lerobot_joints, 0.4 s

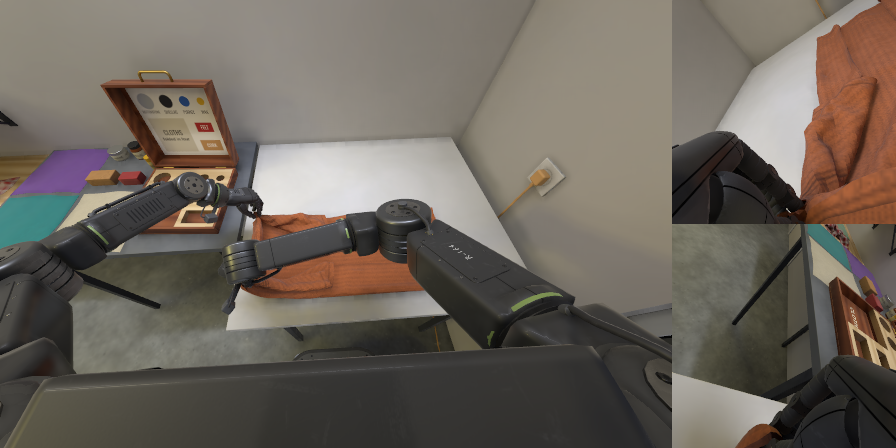R joints 62 -8 -98 90 -141 66 -137, 334 223 875, 0 -13 -99, 46 88 -12, 0, tips 13 29 106, 17 43 106, 4 41 107, -10 38 102, -23 75 92. L joints 57 52 -76 80 109 -42 -51, 551 223 872, 0 -13 -99, -52 85 -11, 4, tips 12 -28 106, 17 -44 106, 3 -45 107, -11 -38 102, -24 -40 92. Torso joints 778. Base. Head -3 56. Camera 125 -1 1436, 55 -3 -83, -5 -100 0
{"right_j1.pos": 61.8, "right_j2.pos": -8.4, "right_j3.pos": -98.4, "right_j4.pos": 90.4, "right_j5.pos": -141.0, "right_j6.pos": 65.6, "right_j7.pos": -136.7, "right_grip.pos": 1, "right_thumb_x.pos": 13.4, "right_thumb_y.pos": 28.9, "right_thumb_z.pos": 105.7, "right_index_x.pos": 16.6, "right_index_y.pos": 42.7, "right_index_z.pos": 105.6, "right_middle_x.pos": 4.5, "right_middle_y.pos": 41.2, "right_middle_z.pos": 106.9, "right_ring_x.pos": -10.5, "right_ring_y.pos": 38.4, "right_ring_z.pos": 102.3, "right_little_x.pos": -23.3, "right_little_y.pos": 74.7, "right_little_z.pos": 91.8, "left_j1.pos": 56.7, "left_j2.pos": 52.2, "left_j3.pos": -76.4, "left_j4.pos": 79.6, "left_j5.pos": 108.6, "left_j6.pos": -41.9, "left_j7.pos": -50.6, "left_grip.pos": 4, "left_thumb_x.pos": 11.9, "left_thumb_y.pos": -28.2, "left_thumb_z.pos": 105.8, "left_index_x.pos": 17.3, "left_index_y.pos": -43.8, "left_index_z.pos": 105.8, "left_middle_x.pos": 3.3, "left_middle_y.pos": -44.9, "left_middle_z.pos": 106.7, "left_ring_x.pos": -10.7, "left_ring_y.pos": -38.2, "left_ring_z.pos": 102.3, "left_little_x.pos": -23.5, "left_little_y.pos": -39.7, "left_little_z.pos": 91.9, "t1.pos": 778.1, "forward.pos": 0.0, "left.pos": 0.0, "turn_left.pos": 0.0, "pan.pos": -3.0, "tilt.pos": 56.1}

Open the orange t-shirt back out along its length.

{"right_j1.pos": 51.9, "right_j2.pos": -14.0, "right_j3.pos": -96.8, "right_j4.pos": 76.6, "right_j5.pos": -146.7, "right_j6.pos": 62.0, "right_j7.pos": -144.9, "right_grip.pos": 0, "right_thumb_x.pos": 14.5, "right_thumb_y.pos": 49.1, "right_thumb_z.pos": 98.6, "right_index_x.pos": 16.3, "right_index_y.pos": 30.5, "right_index_z.pos": 100.7, "right_middle_x.pos": 3.6, "right_middle_y.pos": 34.7, "right_middle_z.pos": 102.8, "right_ring_x.pos": -10.5, "right_ring_y.pos": 39.2, "right_ring_z.pos": 102.3, "right_little_x.pos": -23.0, "right_little_y.pos": 74.6, "right_little_z.pos": 92.1, "left_j1.pos": 50.6, "left_j2.pos": 49.1, "left_j3.pos": -72.9, "left_j4.pos": 68.7, "left_j5.pos": 115.6, "left_j6.pos": -42.9, "left_j7.pos": -64.7, "left_grip.pos": 0, "left_thumb_x.pos": 14.1, "left_thumb_y.pos": -49.4, "left_thumb_z.pos": 98.1, "left_index_x.pos": 16.5, "left_index_y.pos": -32.0, "left_index_z.pos": 100.8, "left_middle_x.pos": 3.8, "left_middle_y.pos": -37.0, "left_middle_z.pos": 102.7, "left_ring_x.pos": -10.7, "left_ring_y.pos": -38.4, "left_ring_z.pos": 102.3, "left_little_x.pos": -23.4, "left_little_y.pos": -40.4, "left_little_z.pos": 91.8, "t1.pos": 778.3, "forward.pos": -0.1, "left.pos": 0.0, "turn_left.pos": 0.0, "pan.pos": -3.0, "tilt.pos": 56.1}
